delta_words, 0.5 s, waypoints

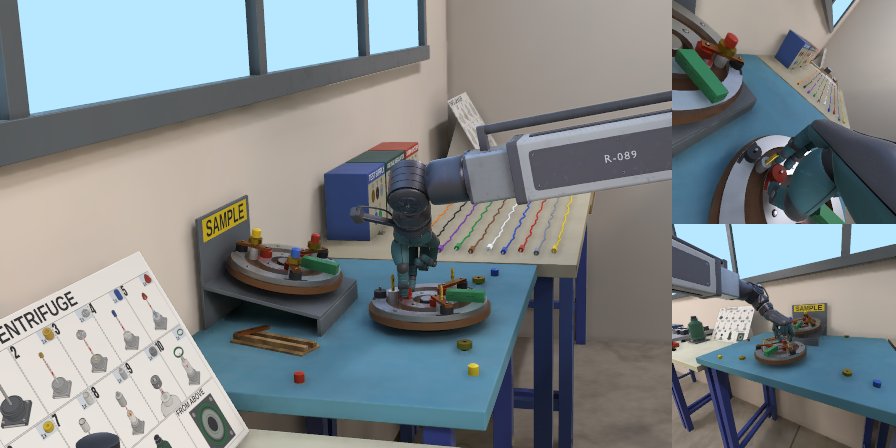R 102 458 1598, -4 100 3, 18 -2 98, 25, tips 15 26 121, 24 66 123, 6 66 123, -7 29 65, -17 31 57. Base. Camera 1369, -1 21 98, 100 4 0

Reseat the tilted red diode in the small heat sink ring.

R up 16 tipnear 1 tipright 2 open 1t500500501i500502500m500502500r498502512l499501511 B500500500
